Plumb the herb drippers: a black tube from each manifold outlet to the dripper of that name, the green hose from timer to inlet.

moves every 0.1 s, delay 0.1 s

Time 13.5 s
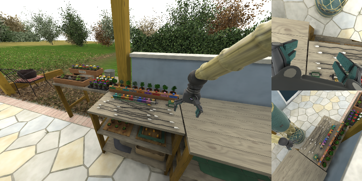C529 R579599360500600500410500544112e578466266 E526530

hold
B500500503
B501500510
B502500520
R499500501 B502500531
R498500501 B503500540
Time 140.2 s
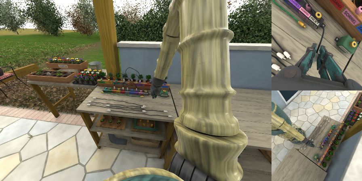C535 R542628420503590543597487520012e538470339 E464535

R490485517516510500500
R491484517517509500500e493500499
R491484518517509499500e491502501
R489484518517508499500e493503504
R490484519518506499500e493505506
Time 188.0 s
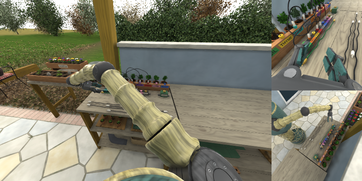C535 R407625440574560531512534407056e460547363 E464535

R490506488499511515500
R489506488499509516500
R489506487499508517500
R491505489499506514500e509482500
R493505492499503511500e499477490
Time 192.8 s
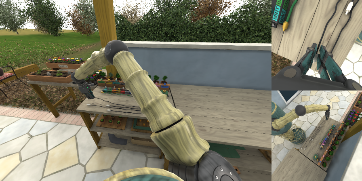C535 R392635423516598513500513401012e476524365 E464535

R509484516510489487500
R510487518509489487500
R510488518509489488500
R511487519510489488500
R510486518510489487500
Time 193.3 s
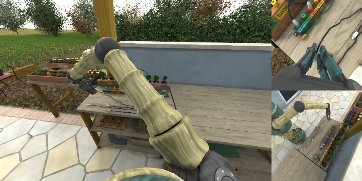C535 R398627434534586537528528408012e468520356 E464535

R510486518510489487500
R510487518510489488500
R510487518509489488500
R509487517509489487500e488496486
R509487517510489487500e488495485
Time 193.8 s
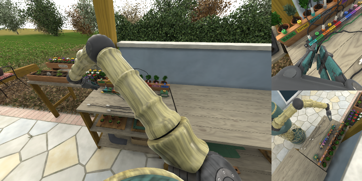C535 R403619444543568559553534422012e462518350 E464535

R509486517510489488500e490495487
R510486518509489488500e492495488
R510487518509489488500
R509488518509489488500
R508489518509489487500
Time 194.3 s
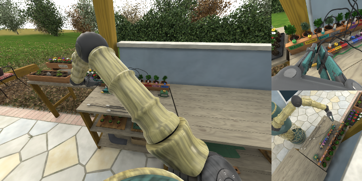C535 R408613453542548577574531440012e458516345 E464535

R508490519510489487500
R507492519509489488500
R506494519509489488500e500505503
R505495520509489488500e502507508
R505497522509489488500e501509508
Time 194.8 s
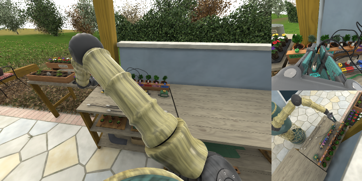C535 R412607464534525591590519461012e455517343 E464535

R503498521510488488500e504510512
R502499520510488488500e502512511
R504500523508490489500
R504502532505494493500
R505502539503497497500
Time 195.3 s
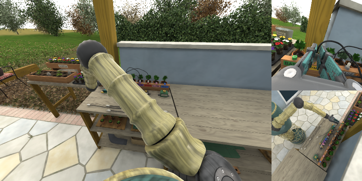C535 R414607476517503599599502483012e456523348 E464535

R505502530
R503501515
R500497503
R500498499
hold
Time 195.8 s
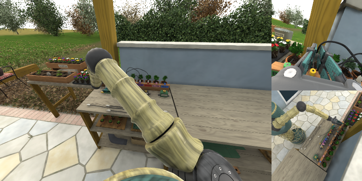C535 R416607489514500599599500486012e459530355 E464535

hold
hold
hold
hold
hold
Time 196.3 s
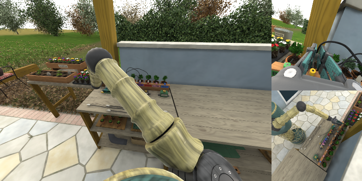C535 R416607489514500599599500486012e459530355 E464535

hold
hold
hold
hold
hold
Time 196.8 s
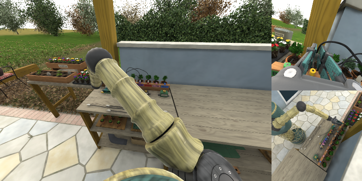C535 R416607489514500599599500486012e459530355 E464535

R504515498
R507528497
R506525501e496516504
R502512506
R502505505
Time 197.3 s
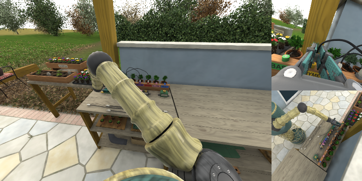C535 R419616488514500599599500486012e458535356 E464535

R503502503
R501503503
R499504504
R499509502
R499512500
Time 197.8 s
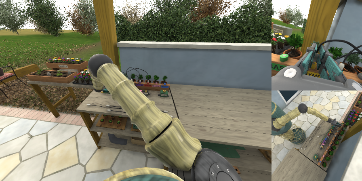C535 R419617491515499599599500485012e458538358 E464535

R500517500498500500500
R500521500
R499521499500499500500
R500520499501499500500
R500519501494500500500
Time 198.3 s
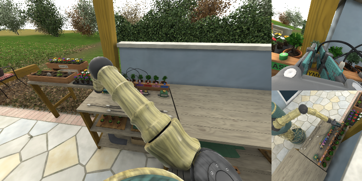C535 R418619491514494599599500486012e456542359 E464535

R500517503488500501500
R500511502492500501500
R499506500499500500500
R499504499
hold
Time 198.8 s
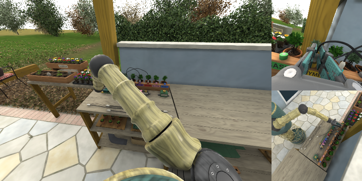C535 R419618491515500599599500485012e458539359 E464535

hold
R500511500e497505500
R500517500
R499519499501499500500
R499519499501500499500
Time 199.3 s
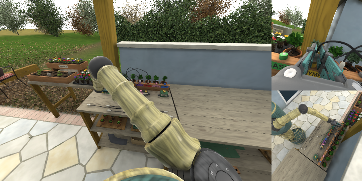C535 R419619492515497599599500485012e456542359 E464535

R499519501494500500500
R500518503487500502500
R500517502491499501500
R500516500498499500500
R499516499500500499500
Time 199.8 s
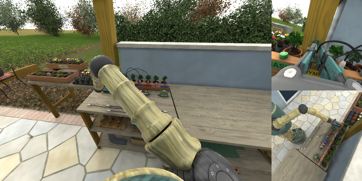C535 R418619492514501599599500486012e457540359 E464535

hold
hold
R500507500
R500500500498500500500
R500498500
